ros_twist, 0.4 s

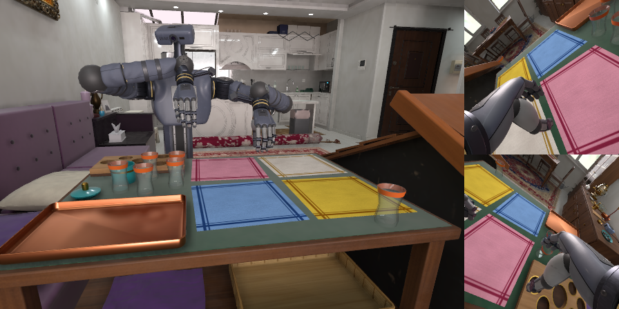R 519 -60 165, 2 6 -100, 97 -25 0, 90, tips 15 -6 124, 21 99 125, 4 100 125, -12 100 122, -28 100 105. L 591 158 76, -1 -6 -100, -97 25 0, 55, tips 15 -12 124, 21 -82 125, 4 -82 125, -12 -82 122, -27 -84 109. Base. Camera 1399 -272 286, -89 37 -26, 38 93 0

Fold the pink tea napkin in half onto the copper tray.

right_twist: {linear: {x: 0.011, y: 0.008, z: -0.074}, angular: {x: -0.01, y: -0.02, z: 0.02}}
right_gripper: {position: 0.057}
right_thumb: {thumb_x: 0.000, thumb_y: 0.028, thumb_z: 0.000}
right_index: {index_x: 0.000, index_y: -0.027, index_z: 0.000}
right_middle: {middle_x: 0.000, middle_y: -0.028, middle_z: 0.000}
right_ring: {ring_x: 0.000, ring_y: -0.028, ring_z: 0.000}
right_little: {little_x: 0.001, little_y: -0.025, little_z: 0.008}
left_twist: {linear: {x: 0.002, y: -0.003, z: -0.011}, angular: {x: 0.01, y: -0.02, z: 0.00}}
left_gripper: {position: 0.055}
left_thumb: {thumb_x: 0.000, thumb_y: 0.000, thumb_z: 0.000}
left_index: {index_x: 0.000, index_y: 0.000, index_z: 0.000}
left_middle: {middle_x: 0.000, middle_y: 0.000, middle_z: 0.000}
left_ring: {ring_x: 0.000, ring_y: 0.000, ring_z: 0.000}
left_little: {little_x: 0.000, little_y: 0.000, little_z: 0.000}
cmd_vel: {linear: {x: 0.000, y: 0.000}, angular: {z: 0.000}}
